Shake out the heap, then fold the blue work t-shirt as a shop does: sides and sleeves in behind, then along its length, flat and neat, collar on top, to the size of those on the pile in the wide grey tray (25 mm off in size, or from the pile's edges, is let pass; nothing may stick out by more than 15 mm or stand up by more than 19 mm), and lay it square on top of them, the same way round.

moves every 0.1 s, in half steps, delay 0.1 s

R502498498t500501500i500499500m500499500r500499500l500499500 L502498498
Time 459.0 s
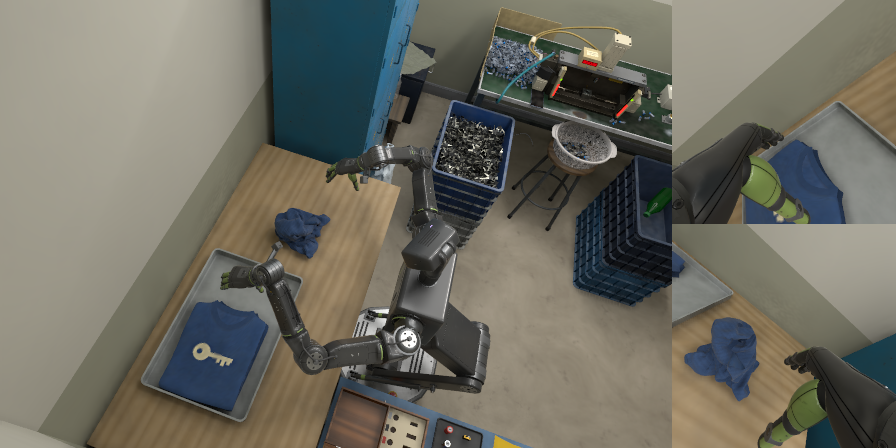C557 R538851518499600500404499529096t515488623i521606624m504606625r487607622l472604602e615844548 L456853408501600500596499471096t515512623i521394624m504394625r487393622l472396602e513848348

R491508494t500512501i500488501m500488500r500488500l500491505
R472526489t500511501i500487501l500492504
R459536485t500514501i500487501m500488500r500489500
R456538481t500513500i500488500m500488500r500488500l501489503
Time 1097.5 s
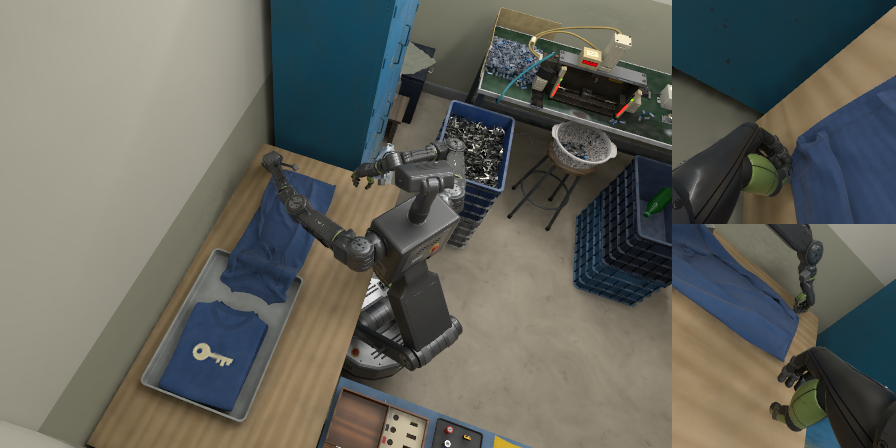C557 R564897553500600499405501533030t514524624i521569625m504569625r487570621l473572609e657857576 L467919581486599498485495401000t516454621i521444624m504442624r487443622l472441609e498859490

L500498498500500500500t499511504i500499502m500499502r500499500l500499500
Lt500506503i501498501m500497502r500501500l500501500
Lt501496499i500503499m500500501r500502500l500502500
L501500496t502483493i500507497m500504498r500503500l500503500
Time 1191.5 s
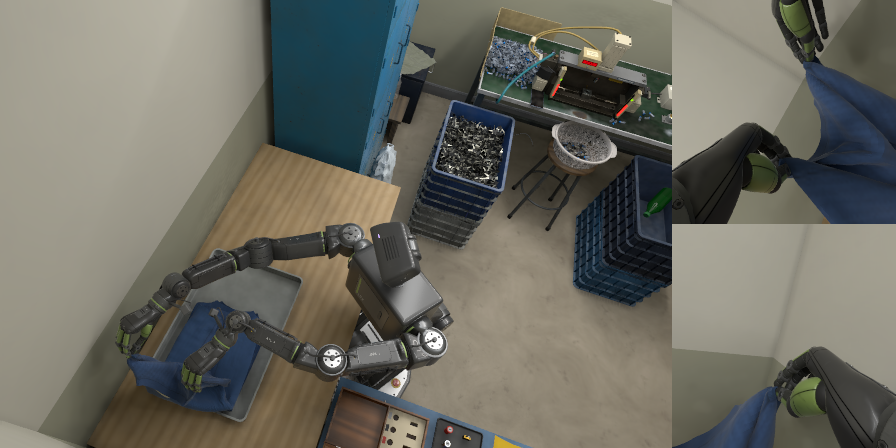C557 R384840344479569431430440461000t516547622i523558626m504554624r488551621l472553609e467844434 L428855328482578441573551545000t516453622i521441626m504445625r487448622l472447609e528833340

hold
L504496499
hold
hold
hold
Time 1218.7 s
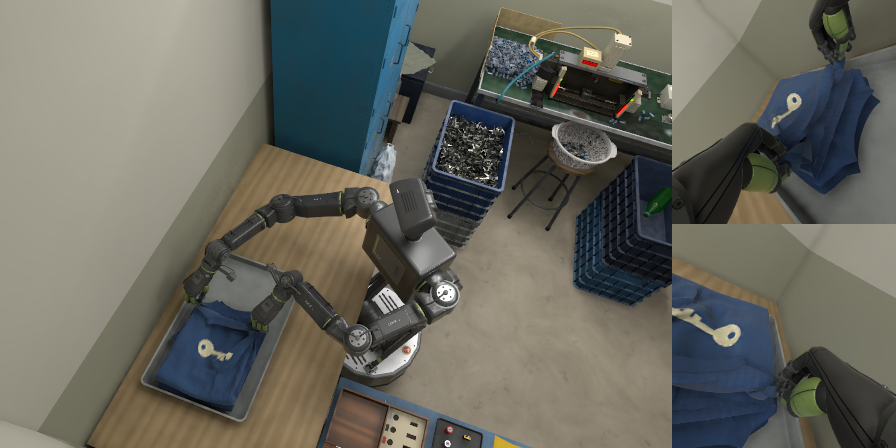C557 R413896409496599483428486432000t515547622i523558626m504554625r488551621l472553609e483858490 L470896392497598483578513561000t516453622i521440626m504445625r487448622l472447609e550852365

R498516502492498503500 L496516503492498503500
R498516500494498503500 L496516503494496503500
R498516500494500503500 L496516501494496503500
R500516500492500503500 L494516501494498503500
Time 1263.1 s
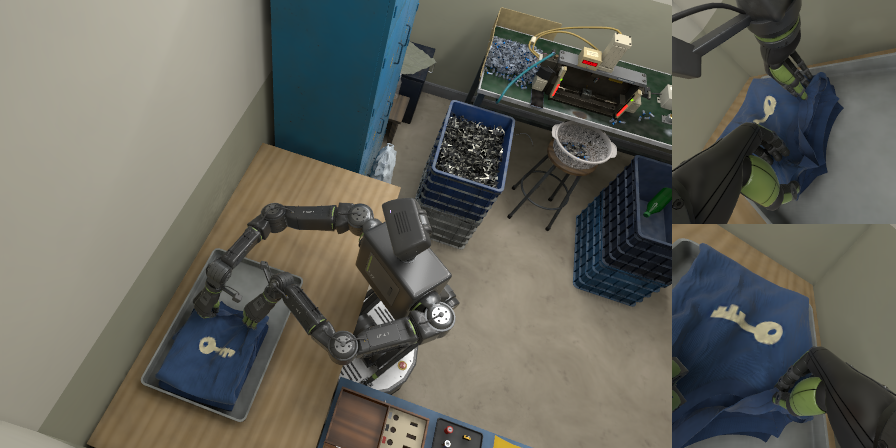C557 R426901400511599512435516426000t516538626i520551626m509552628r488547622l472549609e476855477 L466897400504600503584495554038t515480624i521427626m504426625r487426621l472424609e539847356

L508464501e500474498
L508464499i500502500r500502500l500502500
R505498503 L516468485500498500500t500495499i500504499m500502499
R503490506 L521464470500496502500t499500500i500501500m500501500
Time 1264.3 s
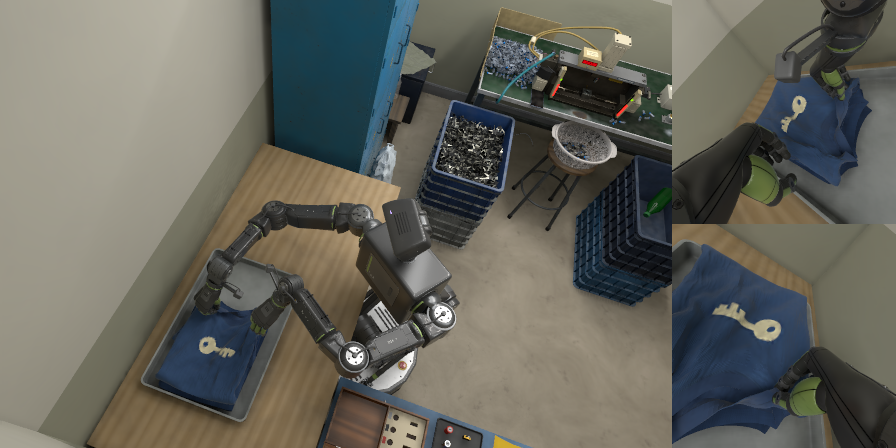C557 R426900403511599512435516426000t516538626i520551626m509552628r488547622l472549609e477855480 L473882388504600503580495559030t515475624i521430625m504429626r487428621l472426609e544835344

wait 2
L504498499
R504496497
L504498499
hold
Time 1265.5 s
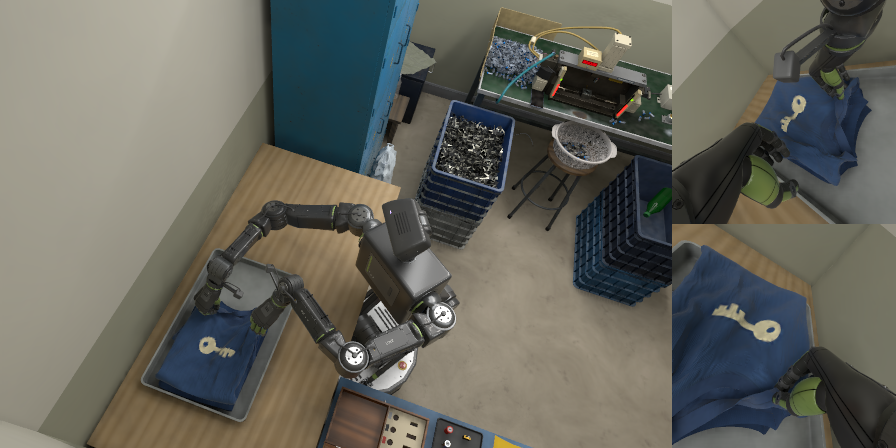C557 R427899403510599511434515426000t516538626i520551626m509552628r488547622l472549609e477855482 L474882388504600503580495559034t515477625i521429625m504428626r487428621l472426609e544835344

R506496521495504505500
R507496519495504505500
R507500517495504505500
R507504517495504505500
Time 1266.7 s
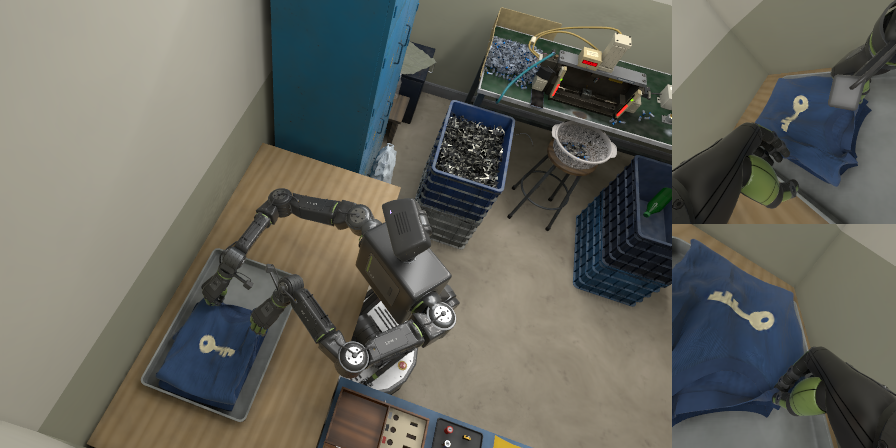C557 R428904412500600499428499430000t516538626i520551626m509552628r488547622l472549609e481859497 L474882388504600503580495559034t515477625i521429625m504428626r487428621l472426609e544835344

hold
hold
R502498500
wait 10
R500502500
R500508498
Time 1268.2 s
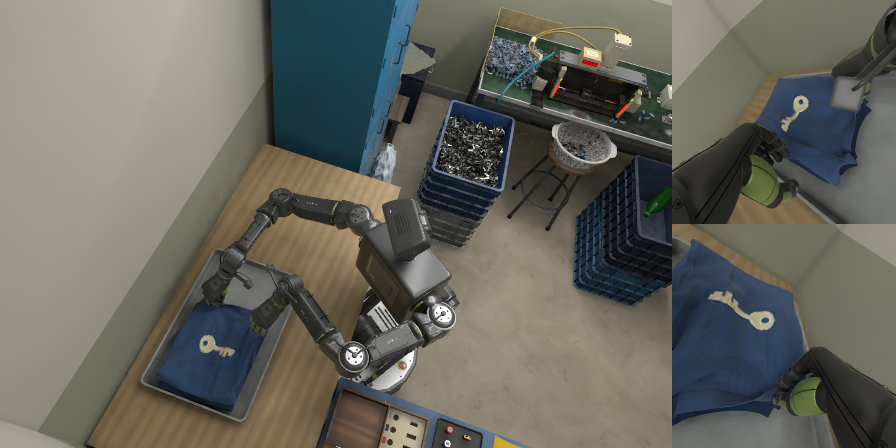C557 R428904412500600500428499430000t516538626i520551626m509552628r488547622l472549609e481859497 L474882388504600503580495559034t515477625i521429625m504428626r487428621l472426609e544835344

R499510496502502500500
R499508496t504539481i499481491m496487493r500501500
Rt502527488i500492496m496493495r499507501l499506501
R504502501t500503496i501507499m497506497r499515501l498513501
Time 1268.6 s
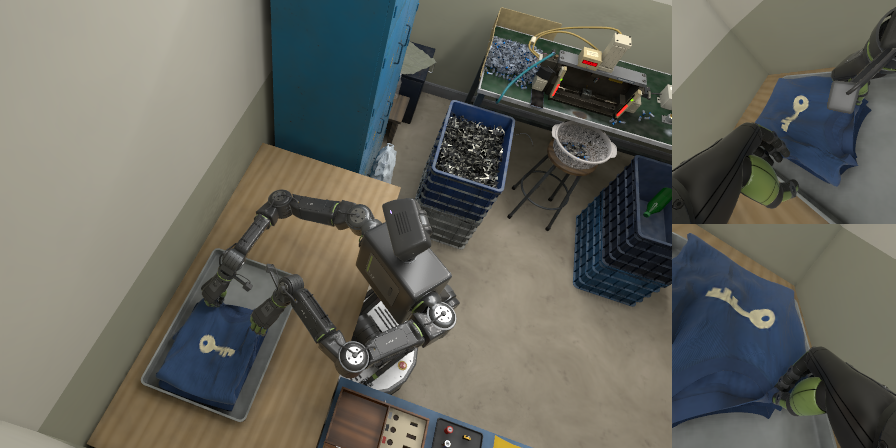C557 R428906411500600500428500431000t515538626i521552626m506552627r488548622l472550609e481860496 L474882388504600503580495559034t515477625i521429625m504428626r487428621l472426609e544835344

R505498503t500485499i500517500m498516499r499526502l500524500
R505496503t500480499i500519499m499518499r500519500
R506494501i500516500m499514500r501510499l502511499
R506496501t500492500i500507500r501503498l501504499
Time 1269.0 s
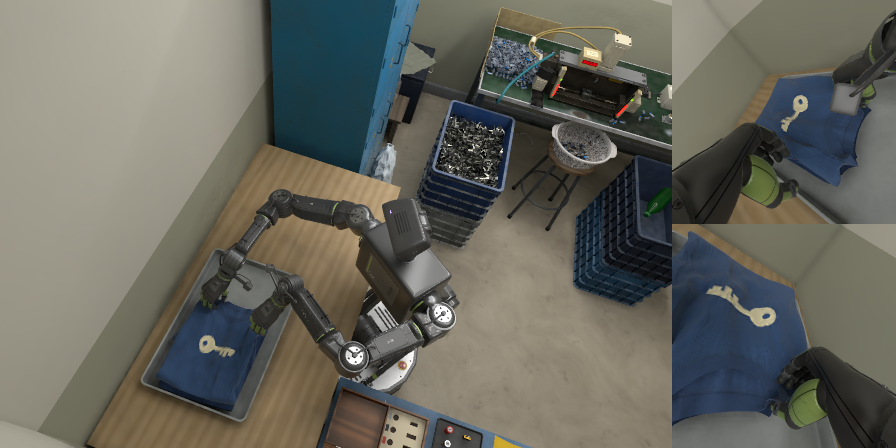C557 R428906412500600500428500431034t515522624i521571625m504570625r487571622l472573610e481860497 L474882388504600503580495559034t515477625i521429625m504428626r487428621l472426609e544835344

R507496503t500499500
hold
R504496501i500499500l500501500
R505496503
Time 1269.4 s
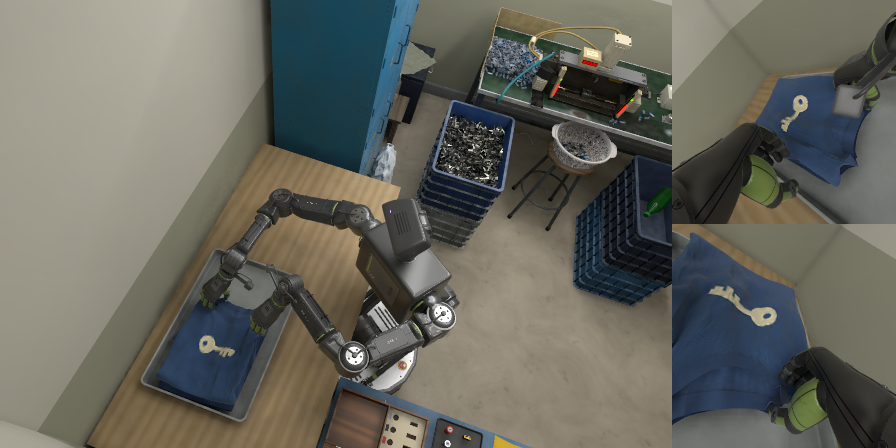C557 R429906412500600500428500431037t515521624i521573625m504572625r488572621l472574609e482860497 L474882388504600503580495559034t515477625i521429625m504428626r487428621l472426609e544835344

R507496503
R507496503
hold
R504496501
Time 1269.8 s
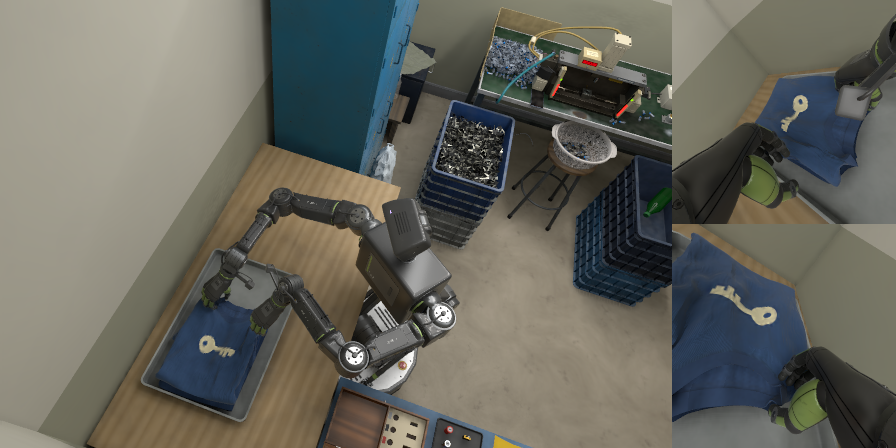C557 R429906413500600500428500431036t515521624i521572625m504572625r488572621l472575609e482859498 L474882388504600503580495559034t515477625i521429625m504428626r487428621l472426609e544835344

hold
R504494499
R504480499e498488500
R504464499
R502456500
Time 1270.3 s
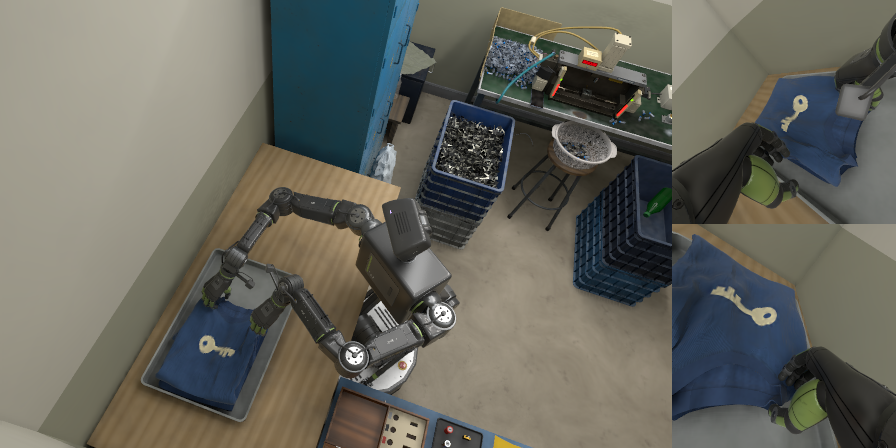C557 R430903413500600500428500431036t515521624i521572625m504572625r488572621l472575609e482857499 L474882388504600503580495559034t515477625i521429625m504428626r487428621l472426609e544835344

R502456500
R502456500
R497456496r500498500l500498500
R474456482498500500500t500505500i500497500m500498500
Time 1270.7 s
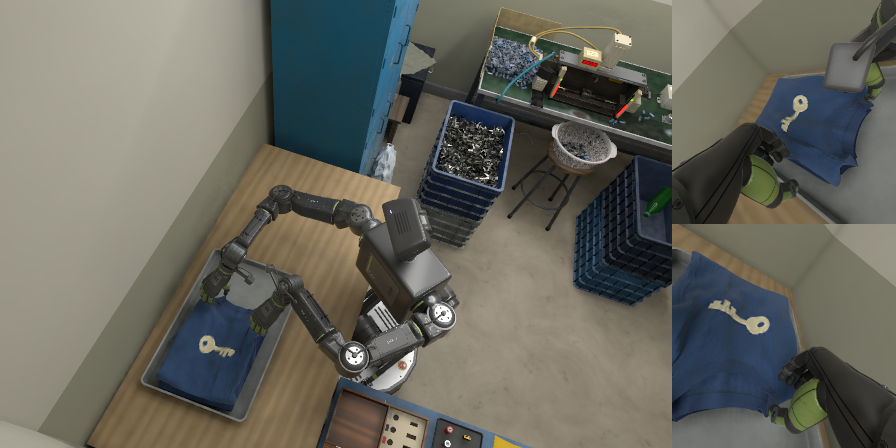C557 R429894413500600500428500431036t515521624i521572625m504572625r488572621l472575609e481854498 L474882388504600503580495559034t515477625i521429625m504428626r487428621l472426609e544835344

R452456468496498501500t500502500i500498500
R440454460494498501500t500506499i500496499
R438454460494498501500t499499500i500501500
R438454460494498501500i500501500
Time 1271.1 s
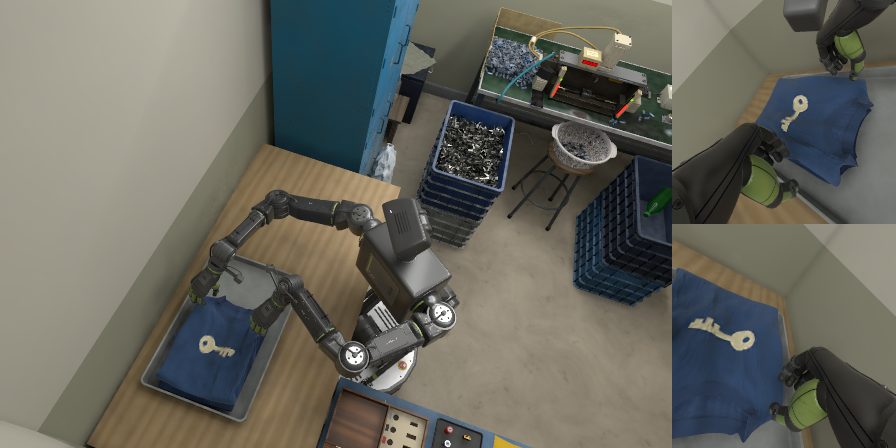C557 R418885406500600497428498430030t516525624i521569625m504570625r488571621l472573609e477852485 L474882388504600503580495559034t515478625i521429625m504428626r487428621l472426609e544835344

R445456465
R466470478496500501500
hold
hold
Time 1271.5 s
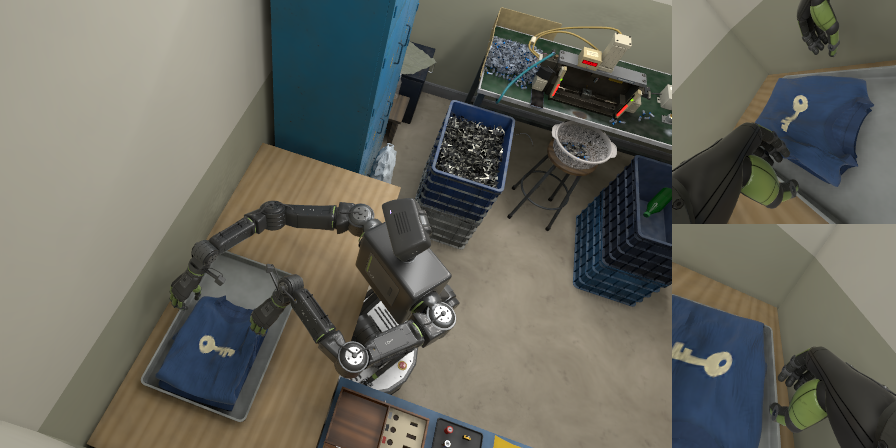C557 R409878400501600494429496429032t515523624i521571625m504570625r488571621l472573609e475848475 L474882388504600503580495559034t515478625i521429625m504428626r487428621l472426609e544835344

hold
hold
hold
L501502494500512500500t501496499m500502499r500502500l500502500
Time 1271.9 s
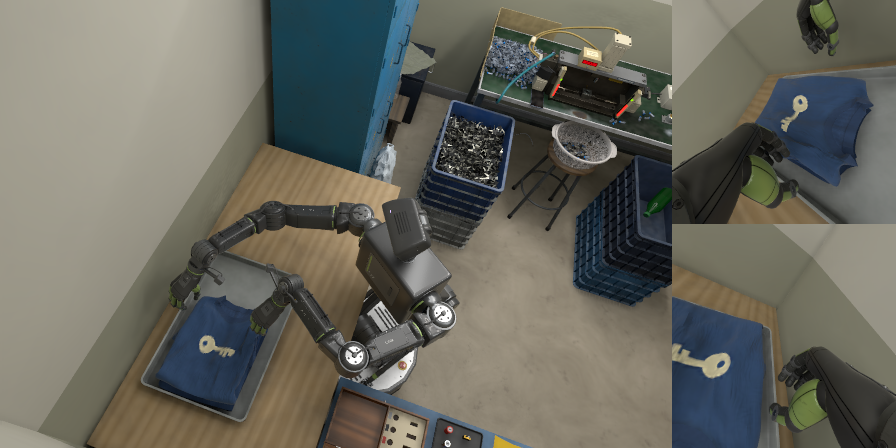C557 R409878400500600494429496430033t515523624i521571625m504570625r488571621l472573609e475849475 L474882388504600503580495559034t515478625i521429625m504428626r487428621l472426609e544835344

L500506488500526500500t501492499i500503500m500503499
L499506484500532500500t500497499i500501500m500501499l500502500
L499506486500532500500t500495499i500503500m500502500
L498506488500532500500t500504500i500500501m500500501
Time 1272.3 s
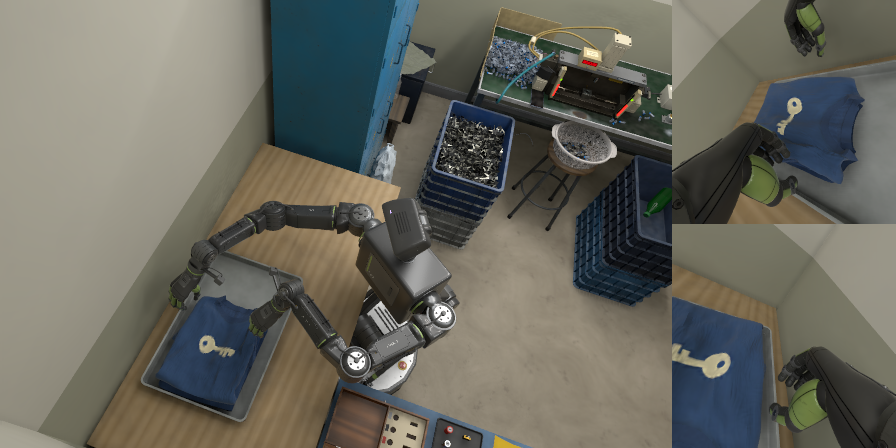C557 R409878400500600494429496430033t515523624i521571625m504570625r488571621l472573609e475849475 L473883386505600503590495544027t515472624i521431625m504430625r487430621l472428609e547837338

L498506488500532500500t500504501
L500506488500532500500t500504501
L499506486500532502500
L499506486500532502500i500500499
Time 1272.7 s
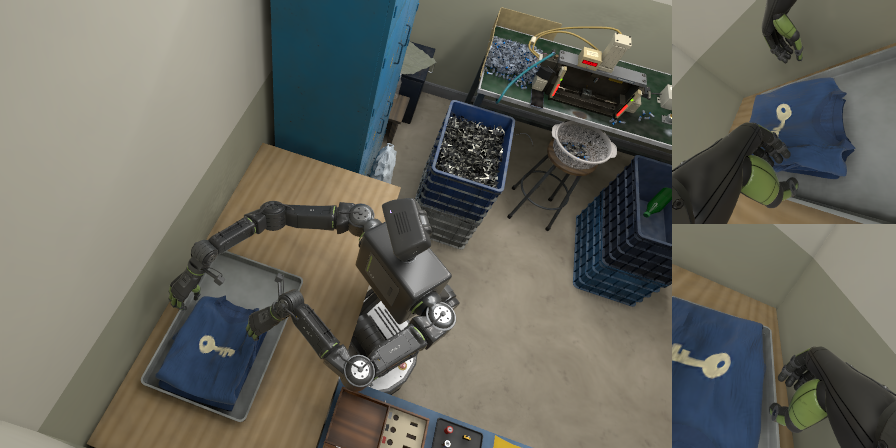C557 R409878400500600494429496430033t515523624i521571625m504570625r488571621l472573609e475849475 L472885383505600501598494521030t515476624i521431626m504430626r487430621l472428609e550839333

L499506486500532500500e511508482
L498506486500532500500e510506486
L498506486500532500500e512510486
L499508486500532500500e510516488
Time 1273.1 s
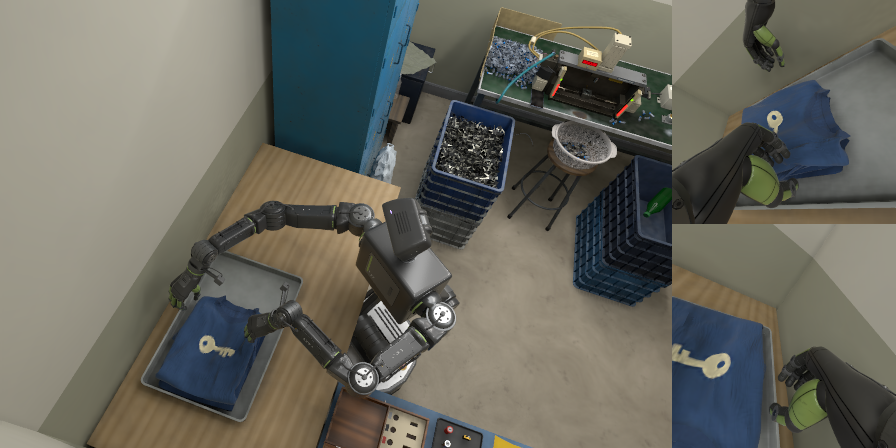C557 R409878400500600494429496430033t515523624i521571625m504570625r488571621l472573609e475848475 L471887380505600500600495496030t515476624i521431625m504430626r487430621l472428609e553841329

L500506488500532500500e508512490
L500506488500532500500
L500506488500530500500
L501502492500518502500
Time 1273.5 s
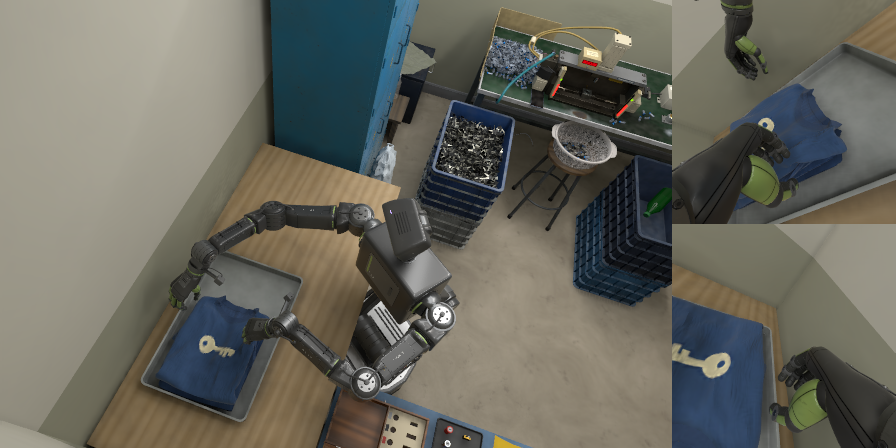C557 R409878400500600494429496430033t515523624i521571625m504570625r488571621l472573609e475848475 L471889378505600499596494473030t515476624i521431625m504430626r487430621l472428609e554844328

hold
hold
L496506501503504508500m500501499r500502500l500502500
L490514500507508517500t500495499i500502500m500503499
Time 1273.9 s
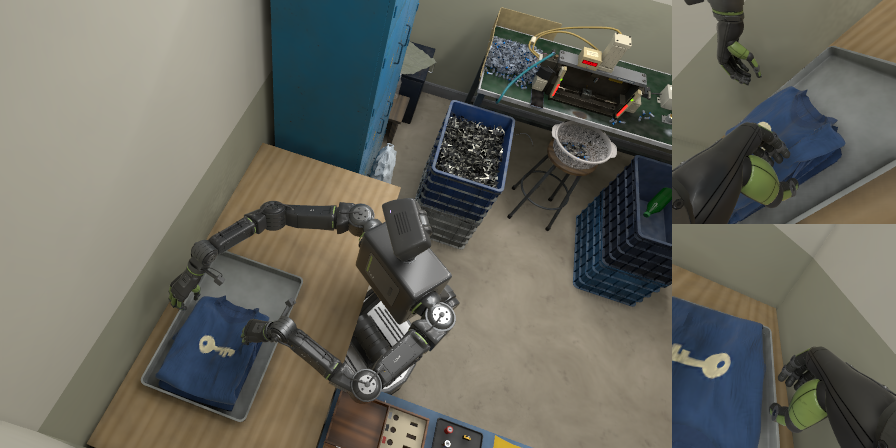C557 R409878400500600494429496430033t515523624i521571625m504570625r488571621l472573609e475848475 L470889377504600499594496467030t515476624i521431625m504430626r487430621l472428609e555845327

L487518498510510521500t500498500m500502500
L487516498510510521500t500494499i500502500m500502500
L486516501508510523500t500502500i500499500m500499500
L488518500508508521500t500501500i500501500m500499500
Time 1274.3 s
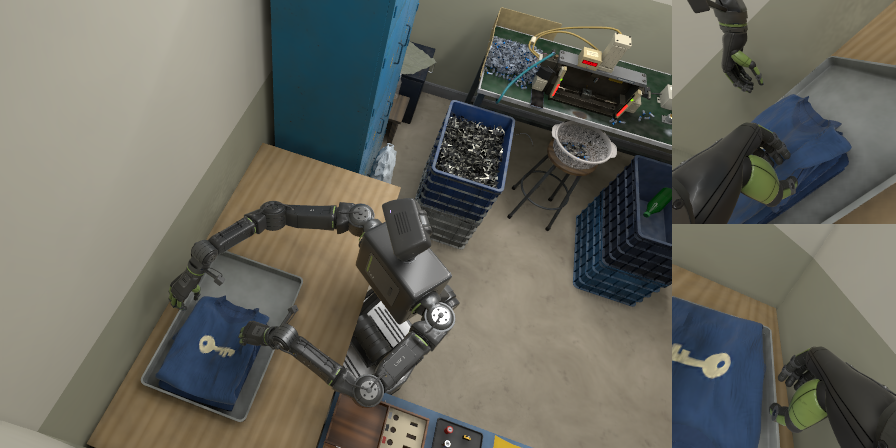C557 R409878400500600494429496430033t515523624i521571625m504570625r488571621l472573609e475848475 L466893377489599505591512461024t515472624i521433625m504433625r487432621l472430609e558853324

L492518499504506513500t500502501m500499500
L496518501i500501500
L498520500m500501500
L500520500
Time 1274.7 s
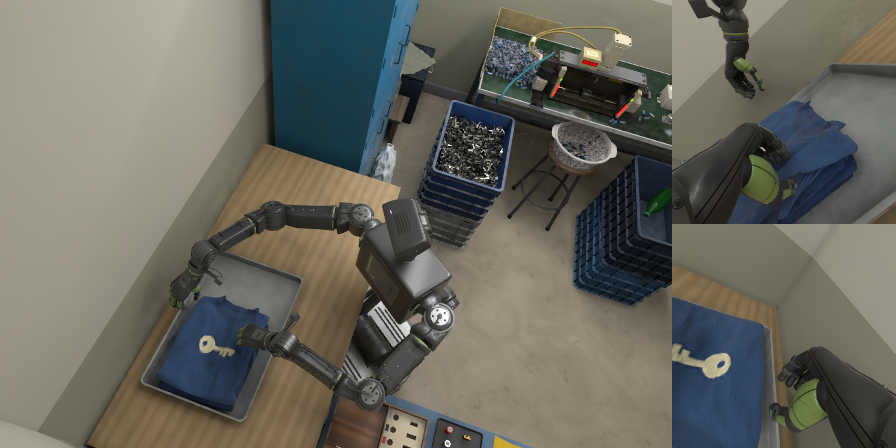C557 R409878400500600494429496430033t515523624i521571625m504570625r488571621l472573609e475848475 L464898378481598509588521458026t515474624i521433625m504432625r487432621l472430609e559857324

L500518500
L498516500
L500510500
hold
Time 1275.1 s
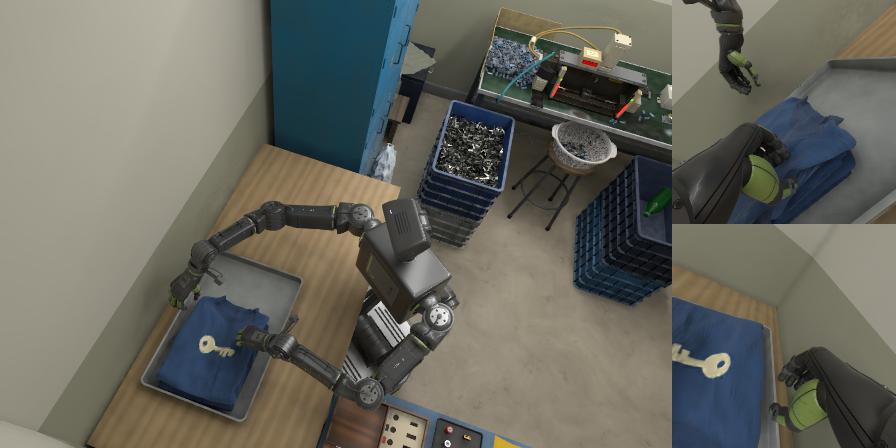C557 R409878400500600494429496430033t515523624i521571625m504570625r488571621l472573609e475848475 L463902378481598509588520458025t515474625i521433625m504433625r487432621l472430609e559859325

L504498501
hold
Lt500494500i500504500m500505500r500504500l500505500
hold
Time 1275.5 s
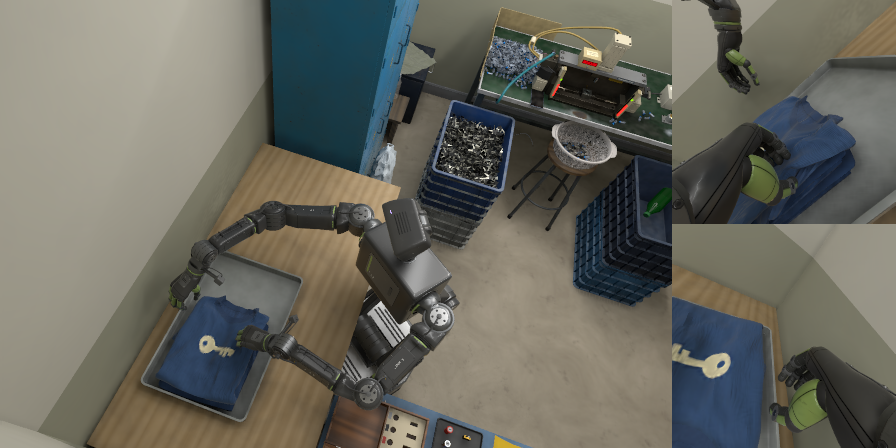C557 R409878400500600494429496430033t515523624i521571625m504570625r488571621l472573609e475848475 L463902378481598509588520458025t515473625i521433625m504433625r487432621l472430609e559859325

L502498500i500504500m500505500r500504500l500505500
Lt500495500i500504500m500505500r500504500l500505500
L502498502502500500500t500495500i500504500m500505500r500504500l500506500
Lt500495500i500504500m500505500r500504500l500506500
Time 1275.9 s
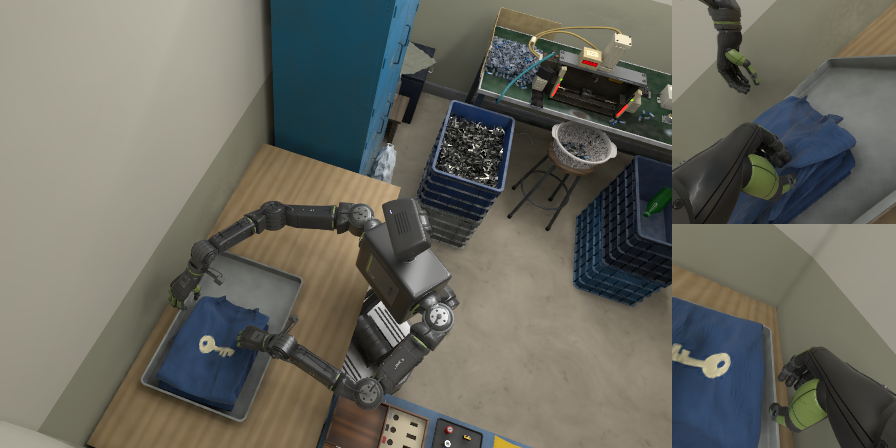C557 R409878400500600494429496430033t515523624i521571625m504570625r488571621l472573609e475848475 L463902378482598509588520458012t515466625i521439625m504440625r487438621l472437609e559859325

Lt500495500i500504500m500505500r500504500l501506500
Lt500495500i500505500m500505500r500504500l501506500
L502498502t500495500i500505500m500505500r500504500l500506500
Lt500494500i500505500m500505500r500504500l500505500
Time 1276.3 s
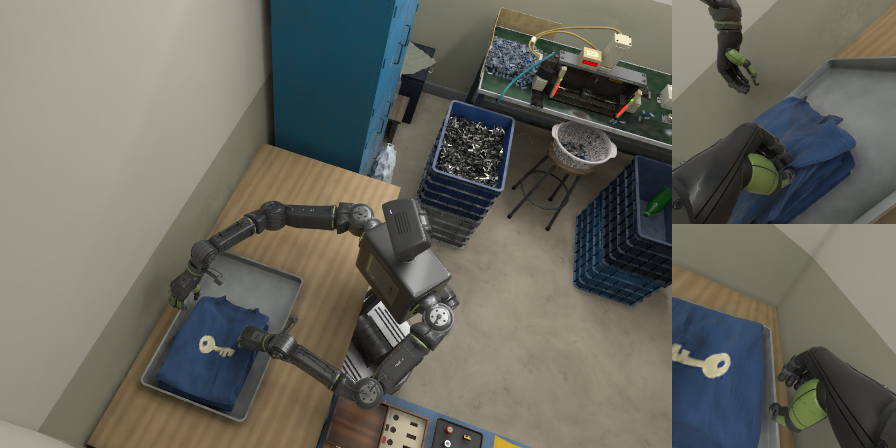C557 R409878400500600494429496430033t515523624i521571625m504570625r488571621l472573609e475848475 L463902378482598509588520458001t515461625i521443626m504446626r487443621l473445609e559859326

Lt500493500i500506500m500506500r500504500l500505500
L502498500t500492499i500507499m500507499r500505500
Lt500497498i500509497r500505500
Lt501480494i499513496m501508497r500506500
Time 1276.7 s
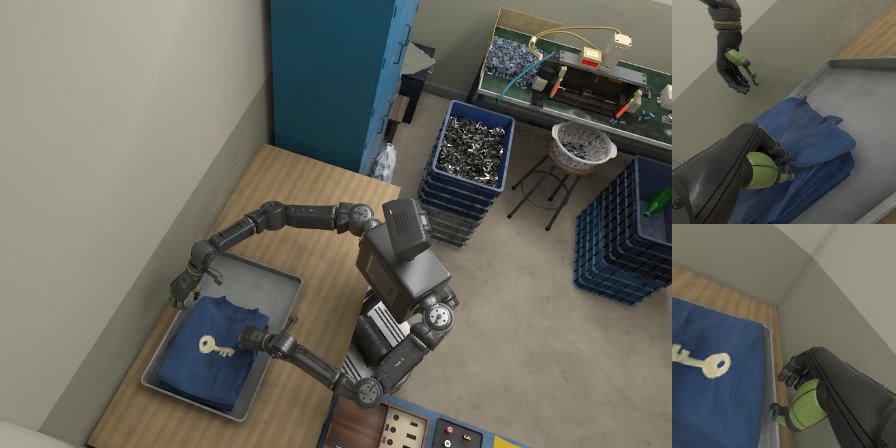C557 R409878400500600494429496430033t515523624i521571625m504570625r488571621l472573609e475848475 L463903378482598509588520458000t515462627i521445627m504449627r487448621l472450610e559859326

Lt503466487i498518493m501511494
Lt505456479i497522490m501513492
Li498524489
L506498499m501514492
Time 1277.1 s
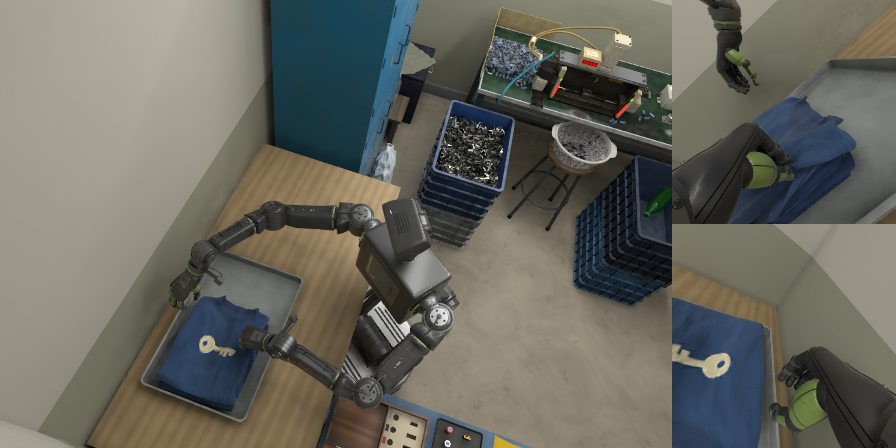C557 R409878400500600494429496430033t515523624i521571625m504570625r488571621l472573609e475848475 L463903378482598509588520458000t515461626i521446627m505449627r487453622l472451609e559859326

L510496498
L512496498
L512496498
L511498496
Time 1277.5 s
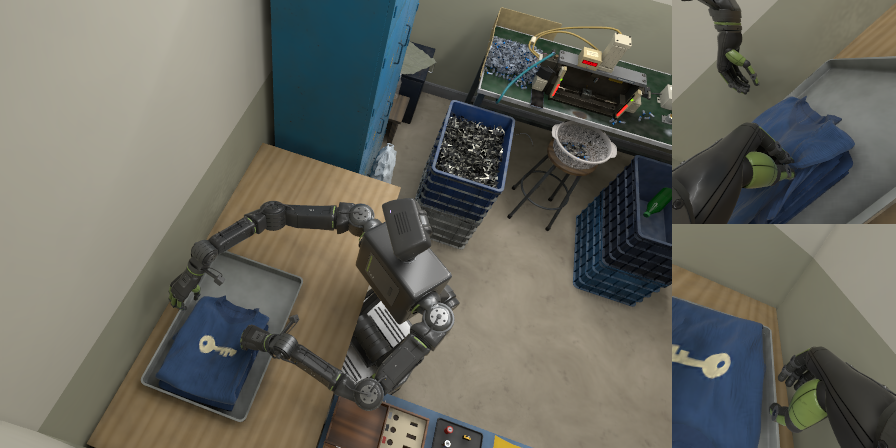C557 R409878400500600494429496430033t515523624i521571625m504570625r488571621l472573609e475848475 L464902378482598509589521458000t515460626i522446627m503449627r487453622l472451609e560859325

L511498496
Le503494495
L506498499500498500500
hold
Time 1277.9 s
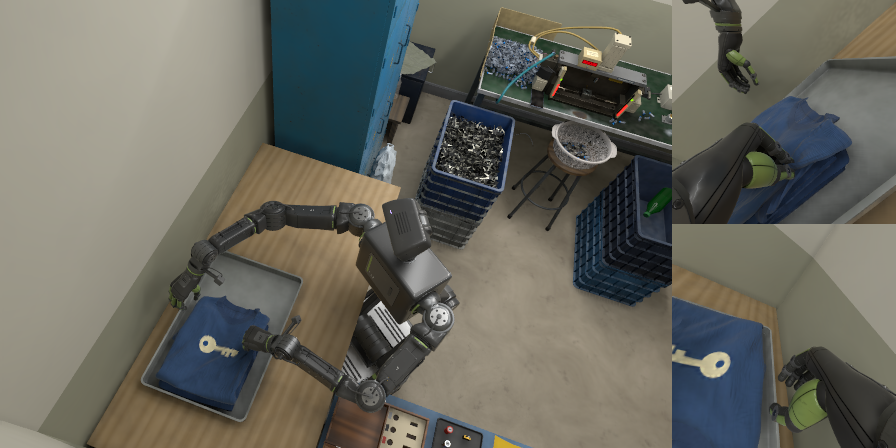C557 R409878400500600494429496430033t515523624i521571625m504570625r488571621l472573609e475849475 L465902378482598509589521458000t515460626i522446627m503449627r487453622l472451609e561859323

hold
L502498500497500496500
L504500499494502491500
L504502499494502489500
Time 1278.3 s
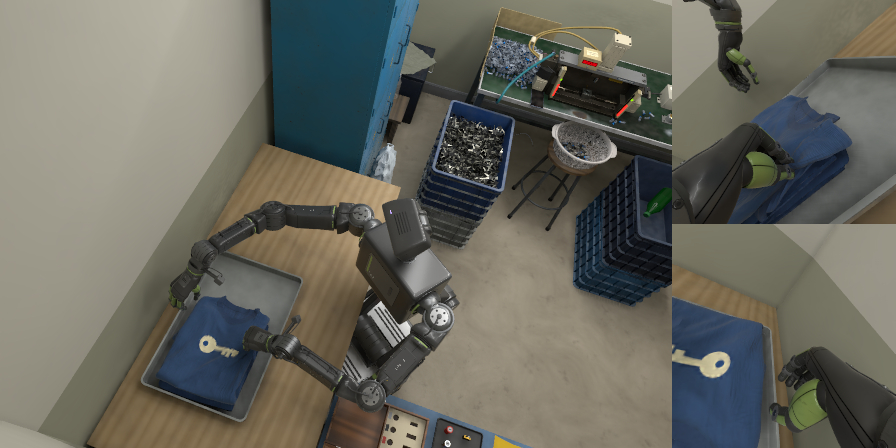C557 R409878400500600494429496430033t515523624i521571625m504570625r488571621l472573609e475849475 L465903378484598508589518459000t515460626i522446627m503449627r487453622l472451609e560858324

L504502499494500489500t505459480
L504500499495500493500t503471488i498515494m502506495r500495501l499495501
L508498497497500496500t501496497i499498499m501492498r500487501l498488501
Lt500513498i500487499m501485498r500484500l499481501
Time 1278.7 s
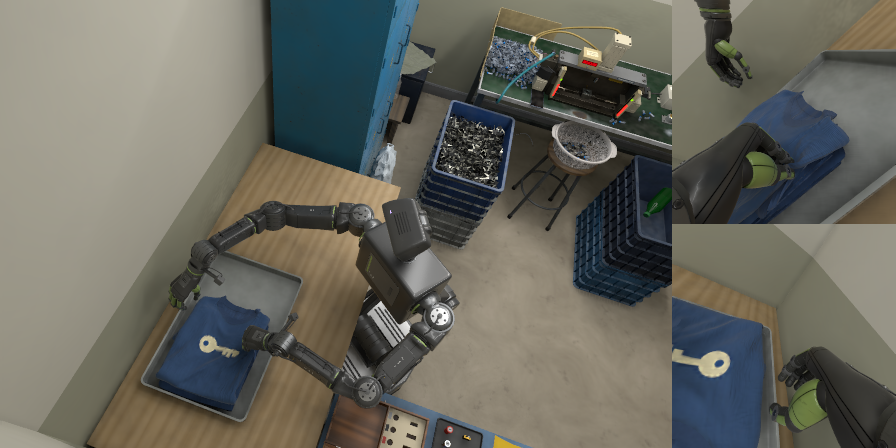C557 R409878400500600494429496430033t515523624i521571625m504570625r488571621l472573609e475849475 L466903377491599504590510457000t515460626i521445627m503447627r487450622l472448610e558856326

L508498497500500498500t500516498i500485499m500486499r500483499l501483499
L508498499t500518499i500486499m500488500
L508498499498500498500t500509500i500494499m500494500r500493500l501495499
L508498497498500498500t500502500i500499500m500498500
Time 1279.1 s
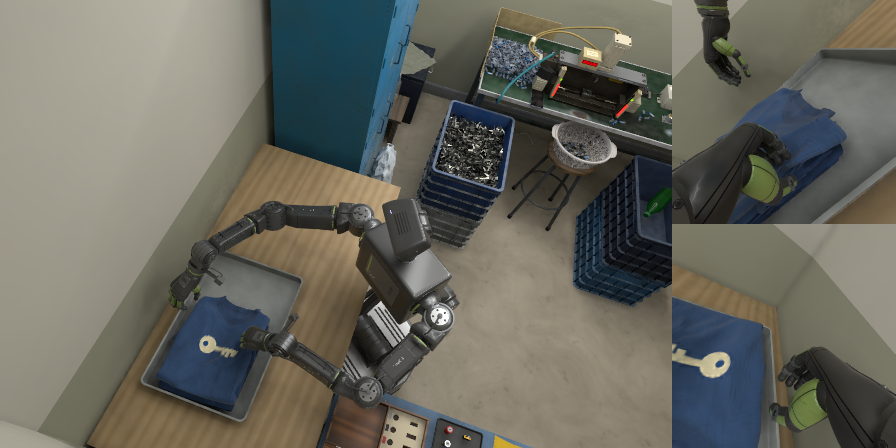C557 R409878400500600494429496430033t515523624i521571625m504570625r488571621l472573609e475849475 L467903377492600504590509457029t515475624i521430625m504431625r487432621l472429609e558856325

L508496497500500498500
L508496497500500498500
L508498497500500498500
L508498499500500498500
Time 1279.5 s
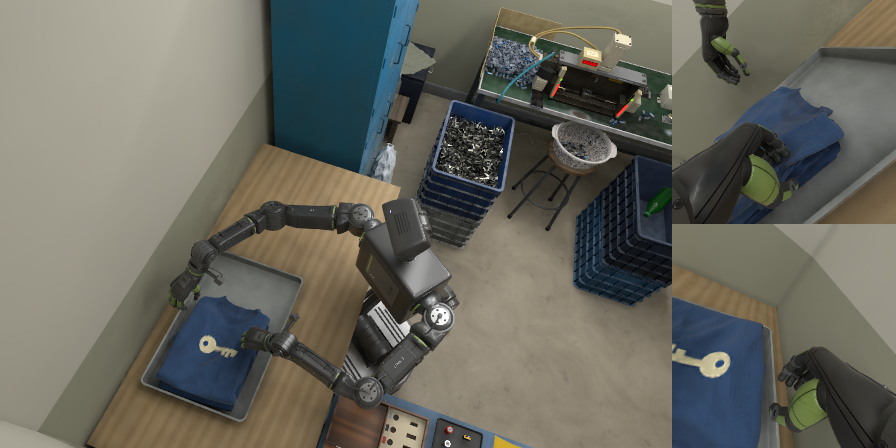C557 R409878400500600494429496430033t515523624i521571625m504570625r488571621l472573609e475849475 L468903376494600503590507457030t515476624i521430626m504430625r487430622l472428609e558855325

L508498499500500498500
hold
L504496499
L504484499498498498500
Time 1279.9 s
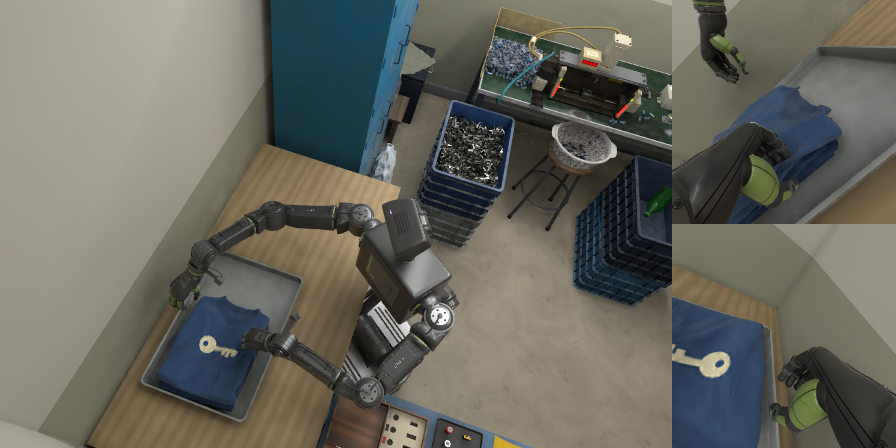C557 R409878400500600494429496430033t515523624i521571625m504570625r488571621l472573609e475849475 L469903376495600503590506457030t515476624i521430626m504430625r487430622l472428609e559855325

L506470499497494496500
L506464501499494496500
L506466499499494496500
L504466499497494496500
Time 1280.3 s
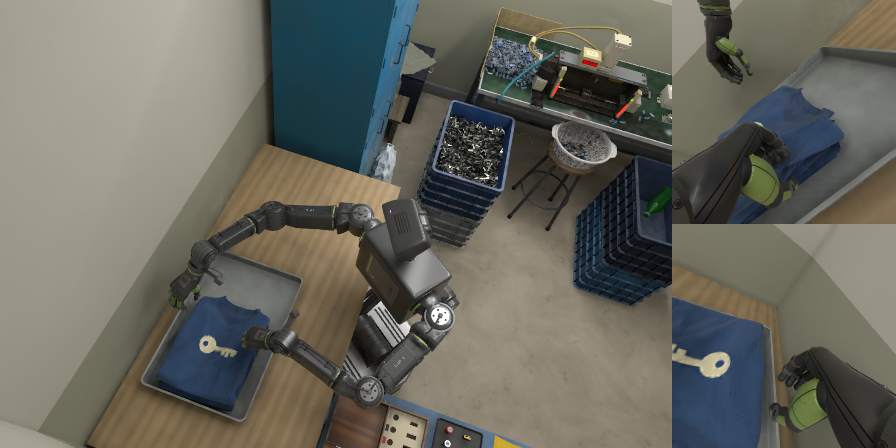C557 R409878400500600494429496430033t515523624i521571625m504570625r488571621l472573609e475849475 L470898376497600501592503461030t515476624i521430626m504430625r487430622l472428609e558851325

L504466499497492496500
L499472494499484496500
L494478489500474498500e489476508
L492480489500470498500
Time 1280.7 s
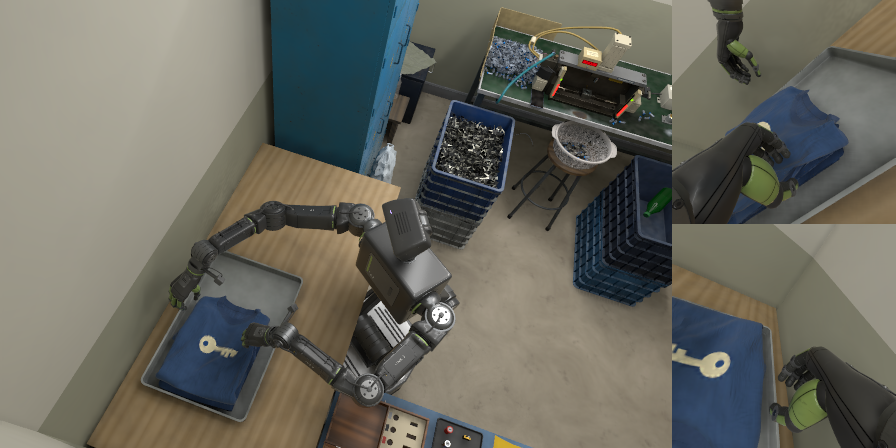C557 R409878400500600494429496430033t515523624i521571625m504570625r488571621l472573609e475848475 L469892375500600500595500470030t515476624i521430626m504430625r487430622l472428609e556846325

L492482489500468498500
L492482489500468498500
L492482489500470498500
L494482489500470500500
